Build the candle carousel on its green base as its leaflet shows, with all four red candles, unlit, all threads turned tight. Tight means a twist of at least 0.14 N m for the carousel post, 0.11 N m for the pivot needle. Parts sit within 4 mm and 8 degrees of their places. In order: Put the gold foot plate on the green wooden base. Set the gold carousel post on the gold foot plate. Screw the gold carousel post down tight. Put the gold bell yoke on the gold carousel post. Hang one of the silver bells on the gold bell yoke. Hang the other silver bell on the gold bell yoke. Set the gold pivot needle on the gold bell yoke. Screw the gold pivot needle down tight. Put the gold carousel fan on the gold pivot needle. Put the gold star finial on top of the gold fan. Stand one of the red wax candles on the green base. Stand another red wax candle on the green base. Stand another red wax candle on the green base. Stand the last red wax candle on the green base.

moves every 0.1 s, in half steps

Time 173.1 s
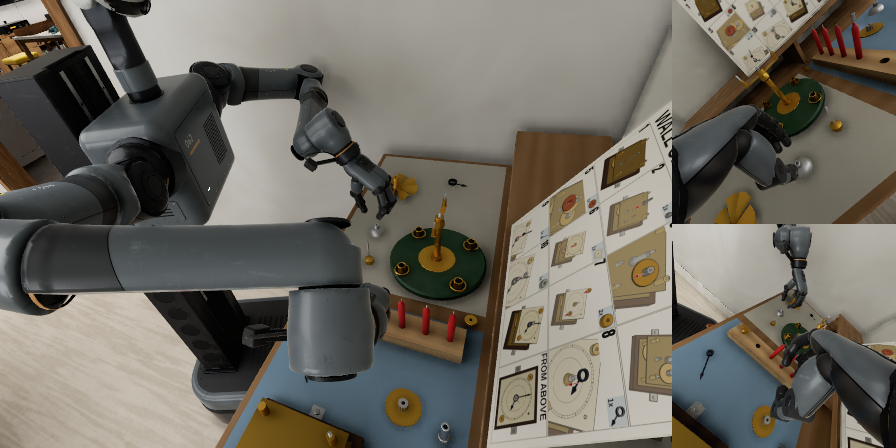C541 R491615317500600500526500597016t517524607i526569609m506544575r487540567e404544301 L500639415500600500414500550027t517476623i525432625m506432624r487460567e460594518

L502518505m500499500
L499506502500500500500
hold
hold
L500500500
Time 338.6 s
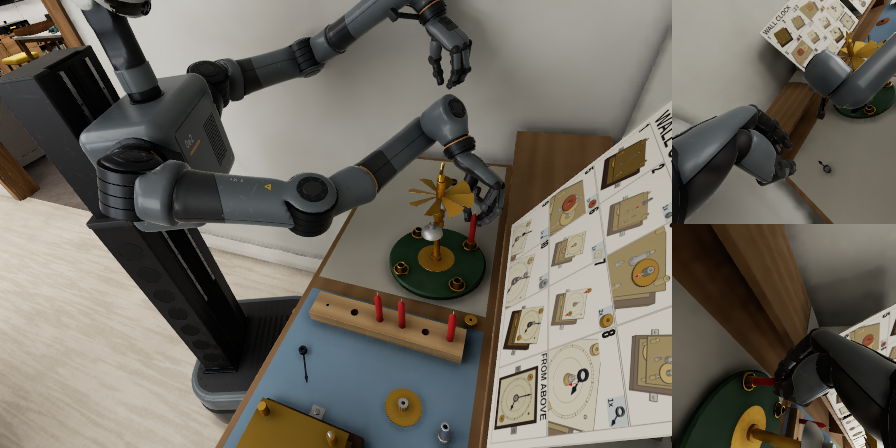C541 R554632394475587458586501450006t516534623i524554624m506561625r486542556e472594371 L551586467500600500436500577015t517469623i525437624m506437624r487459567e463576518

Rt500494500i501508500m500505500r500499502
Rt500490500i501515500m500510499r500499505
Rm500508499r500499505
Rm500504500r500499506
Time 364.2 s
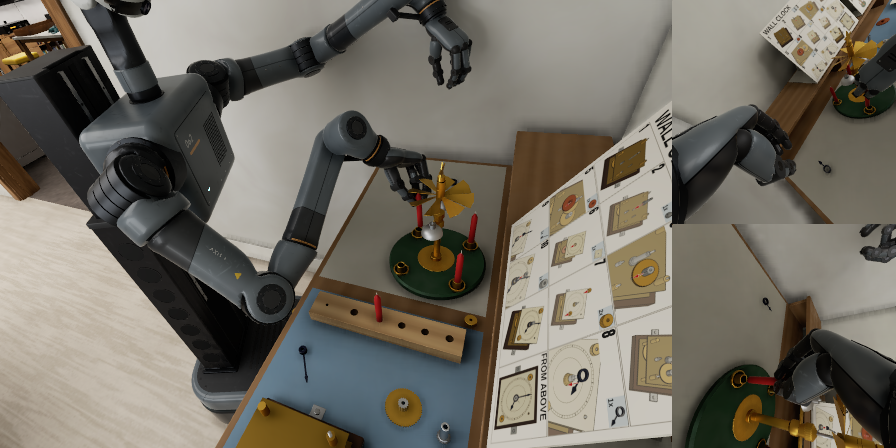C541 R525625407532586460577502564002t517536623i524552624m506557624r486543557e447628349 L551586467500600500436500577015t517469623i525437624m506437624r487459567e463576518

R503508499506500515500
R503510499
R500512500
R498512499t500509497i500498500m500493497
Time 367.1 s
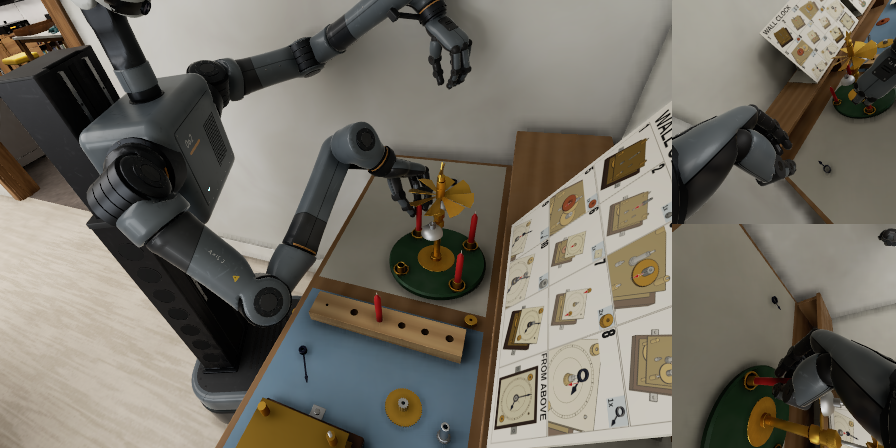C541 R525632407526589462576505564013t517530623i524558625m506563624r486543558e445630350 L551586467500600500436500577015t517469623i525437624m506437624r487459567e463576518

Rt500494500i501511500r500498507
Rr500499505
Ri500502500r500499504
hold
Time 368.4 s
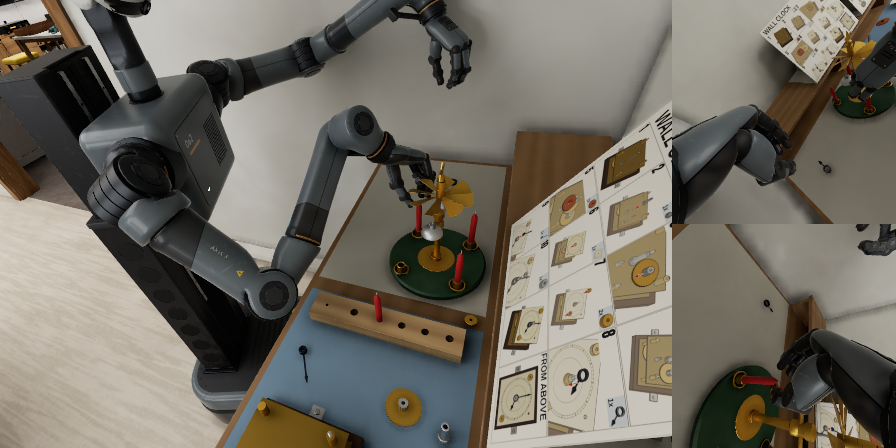C541 R525622407527589462576505565028t516524623i526569625m506569624r487540566e449627351 L551586467500600500436500577015t517469623i525437624m506437624r487459567e463576518

R500478500
hold
hold
hold
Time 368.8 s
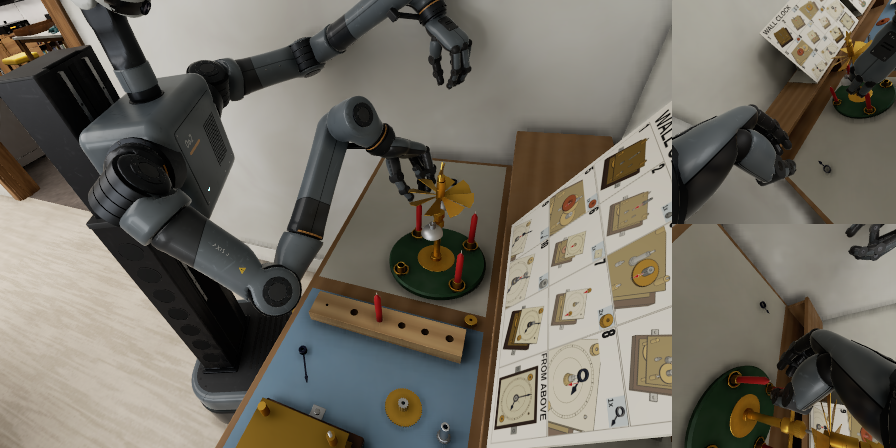C541 R525619407526589462576505565028t516524623i526569625m506569624r487540566e450626352 L551586467500600500436500577015t517469623i525437624m506437624r487459567e463576518

R499500502e507486483
Re521462452
Re528442433
R501500498500500500500e528432433
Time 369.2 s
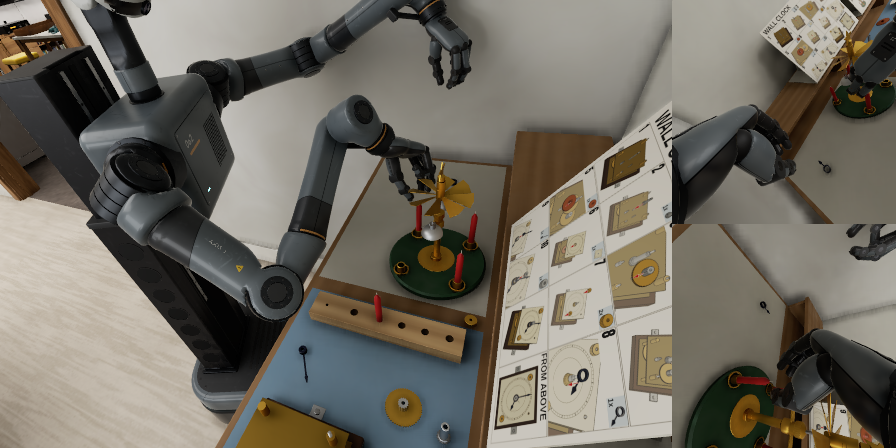C541 R525619407527589462576505564028t516524623i526569625m506569624r487540566e454619343 L551586467500600500436500577015t517469623i525437624m506437624r487459567e463576518

R501500498e523426437
Re521422445
Re518416451
Re516412459
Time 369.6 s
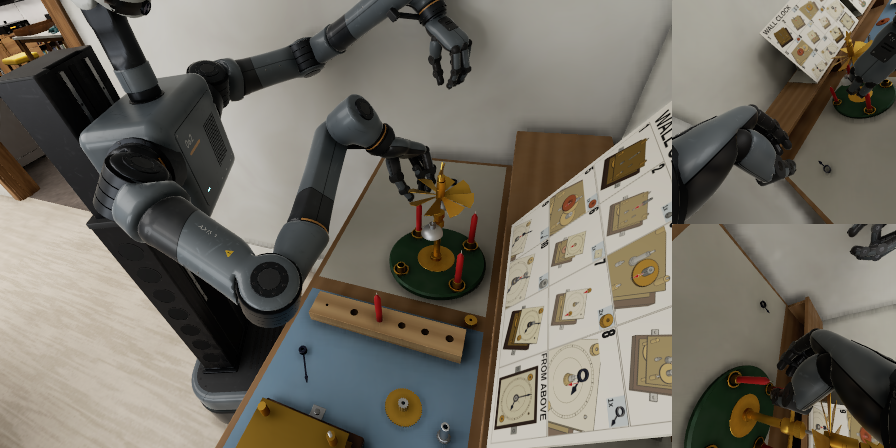C541 R525619407527588462576505564028t516524623i526569625m506569624r487540566e459601331 L551586467500600500436500577015t517469623i525437624m506437624r487459567e463576518

Re513414468
Re508414473
R498500499e506416481
Re503446490
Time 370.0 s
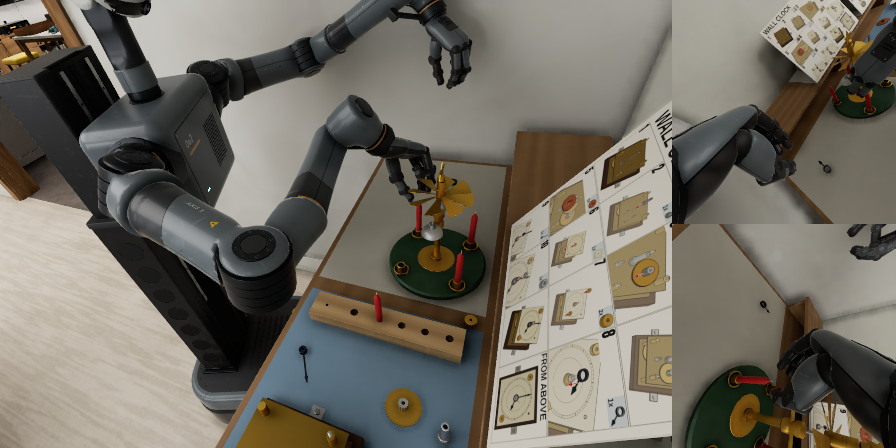C541 R525619407527588462576505564028t516524623i526569625m506569624r487540566e461582325 L551586467500600500436500577015t517469623i525437624m506437624r487459567e463576518

hold
hold
hold
hold
R466500486498486499500 L524470490
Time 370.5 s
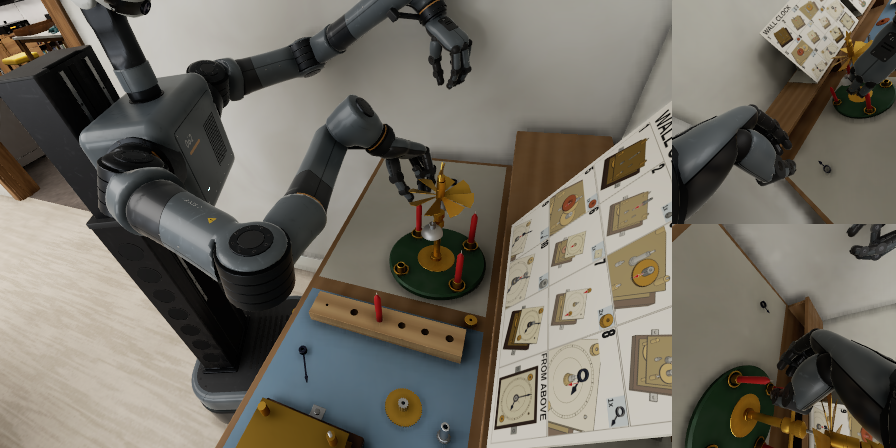C541 R525619407526589462576505565028t516524623i526569625m506569624r487540566e461580325 L551586467500600500436500577015t517469623i525437624m506437624r487459567e463576518

R435500469497470496500 L546442478
R425498457498466495500 L553438461
R431498455499468497500 L546454454
R454498468498476499500 L523480470
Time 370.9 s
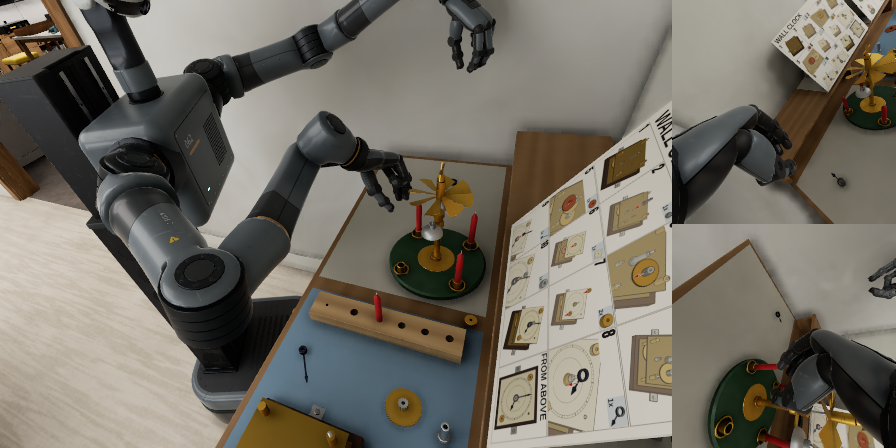C541 R511619399537587468560504580028t516524623i526569625m506569624r487540566e448577310 L562574460500600500436500577015t517469623i525437624m506437624r487459567e471565502

R477498480500486500500 L498504487
R488498484500490500500 L489512494
R491498484498490499500 L487512495
R488498484498488499500e474496486 L483512489
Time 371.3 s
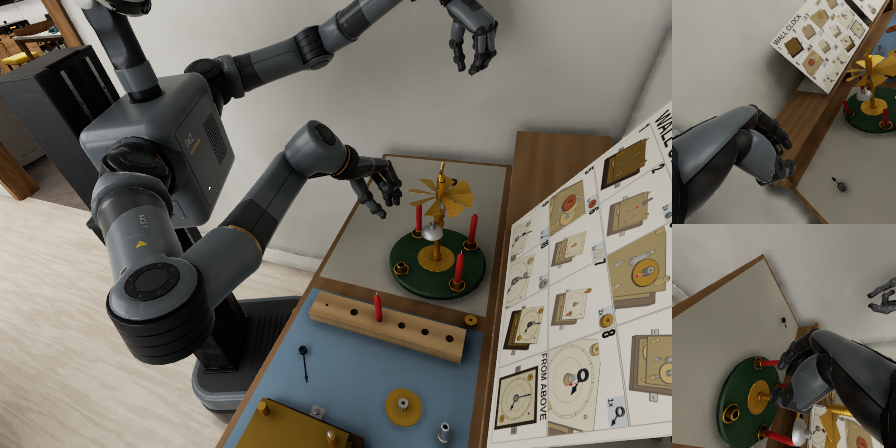C541 R507619395541587471552504586028t516524623i526569625m506569624r487540566e440574305 L560576458500600500436500577015t517469623i525437624m506437624r487459567e471567504

R484498491500488500500e474558488 L485510485
R488498484501490498500e465624497 L485512485
R492498468501490498500e451672519 L480522487
R492496457499486497500e440696552 L473532487
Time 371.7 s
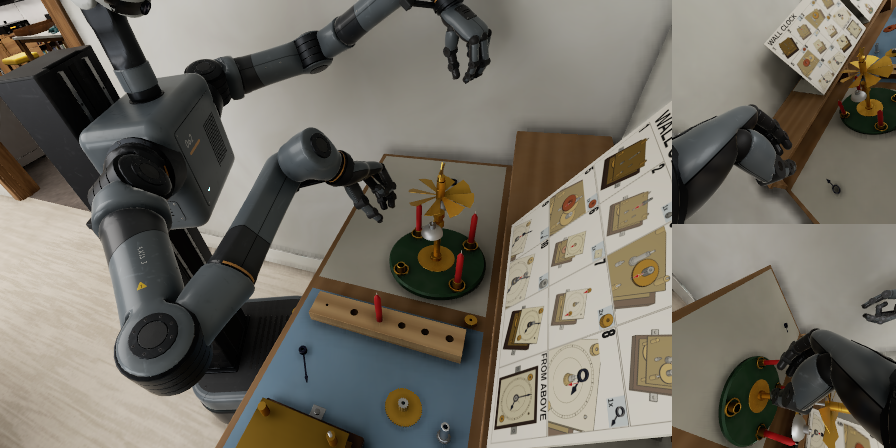C541 R505618391545586476543502590028t516524623i526569625m506569624r487540566e432597305 L556579455500600500436500577015t517469623i525437624m506437624r487459567e470571507

R490496451499484497500e440690586 L470534488
R489498446496482498500e445666613 L472532489
R485500435496478498500e451626619 L485520494
R483500422499472497500e455570574 L496506498
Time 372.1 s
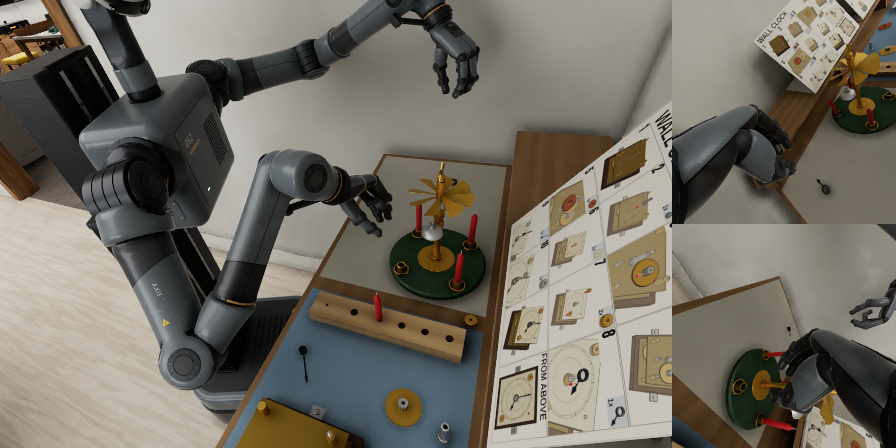C541 R502617379550585484529501596028t516524623i526569625m506569624r487540566e418633327 L551586452500600500436500577015t517469623i525437624m506437624r487459567e467576512

R484500416499468497500e464522517
R487498415498466495500e474500488 L499498497
R489498416500466496500e483494481
R490496419499466497500e490486476
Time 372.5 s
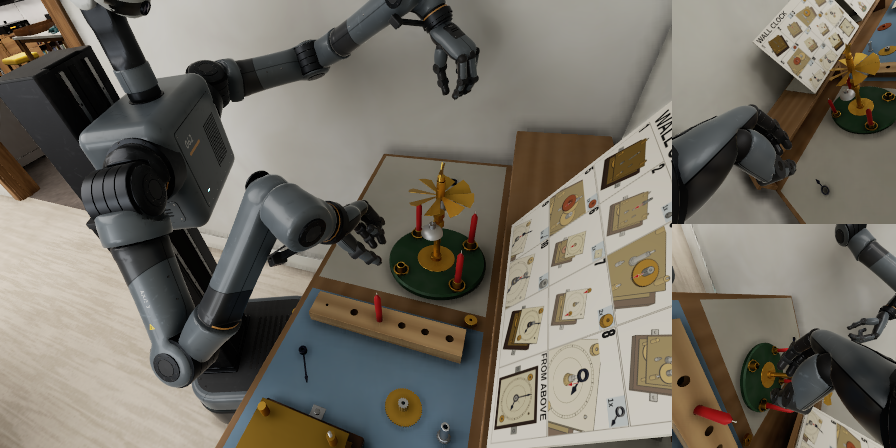C541 R499617361555583497505500600028t516524623i526569625m506569624r487540566e411635327 L551586452500600500436500577015t517469623i525437624m506437624r487459567e467576512

R490498422499466497500e488472459
R493504430502468496500e479464450
R494518456501480498500e480480471
R498528483500494500500e482498495
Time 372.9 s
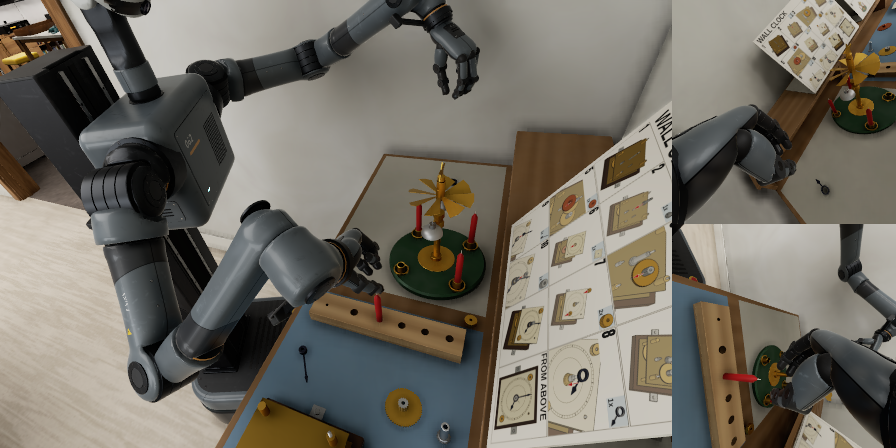C541 R497619347557582510483500599028t516524623i526569625m506569624r487540566e407630319 L551586452500600500436500577015t517469623i525437624m506437624r487459567e467576512

R499520497
hold
R500500500
hold
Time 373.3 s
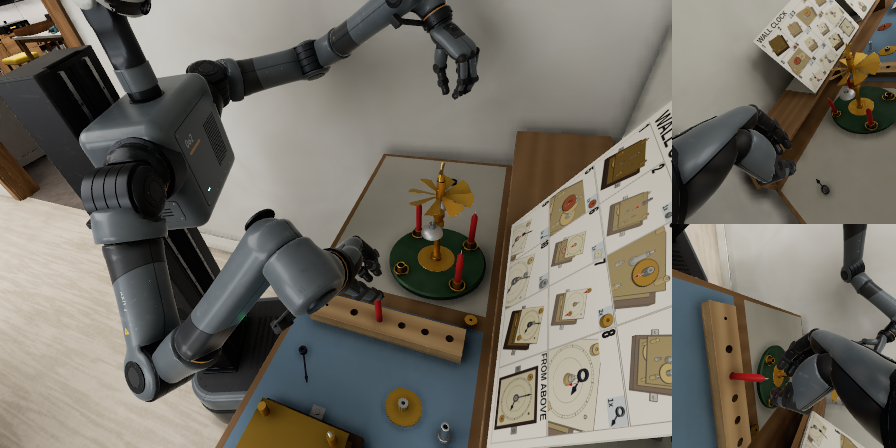C541 R497621346556582510483500599028t516524623i526569625m506569624r487540566e406631320 L551586452500600500436500577015t517469623i525437624m506437624r487459567e467576512

hold
hold
hold
R500516500
R501532498
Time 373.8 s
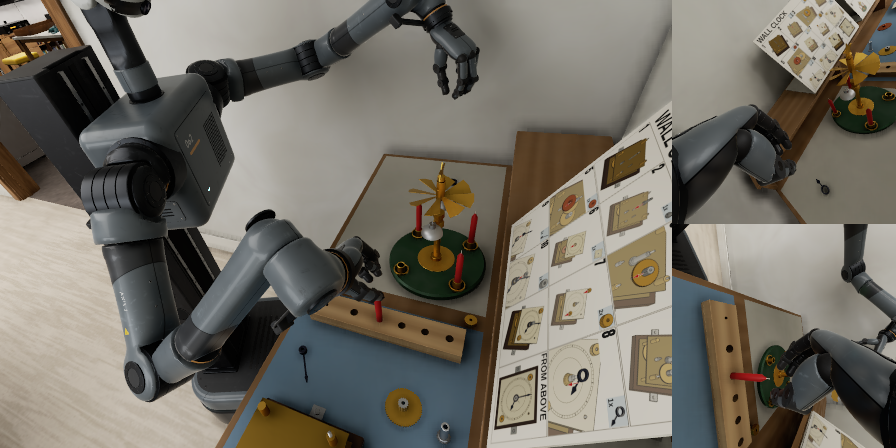C541 R497623347556582510483500599028t516524623i526569625m506569624r487540566e405631320 L551586452500600500436500577015t517469623i525437624m506437624r487459567e467576512

R499538497
R498536499
R499536502
R500532500
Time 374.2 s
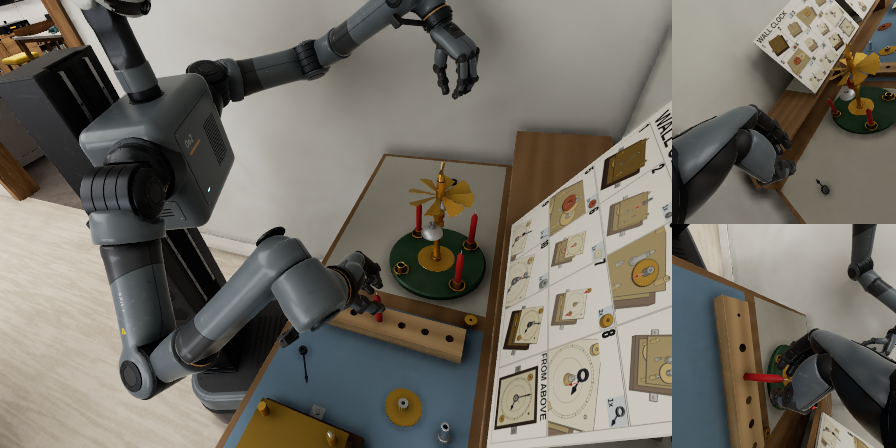C541 R497631346556582510483500599028t516524623i526569625m506569624r487540566e401633322 L551586452500600500436500577015t517469623i525437624m506437624r487459567e467576512

R500520500
hold
hold
hold
R500500500t500504500i500495500m500495500
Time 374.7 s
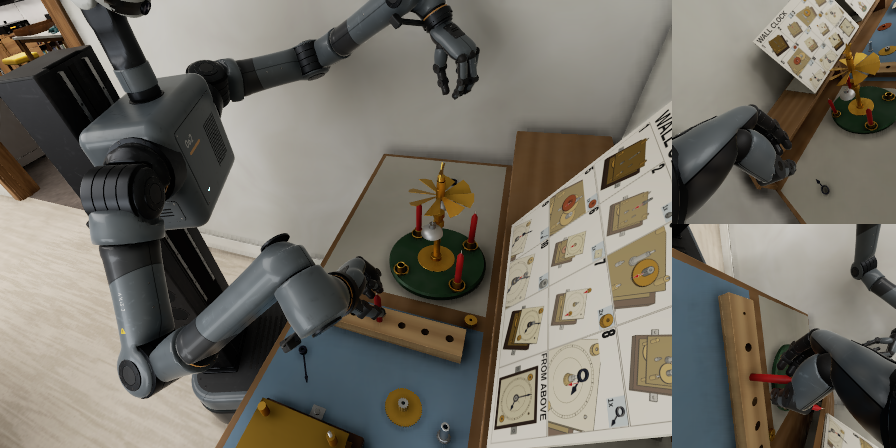C541 R497634346556582510483500599028t516524623i526569625m506569624r487540566e400633323 L551586452500600500436500577015t517469623i525437624m506437624r487459567e467576512

R500502500
Rt500504500i500495500m500495500
R500502500t500503500i500495500m500495500
Rt500503500i500495500m500495500
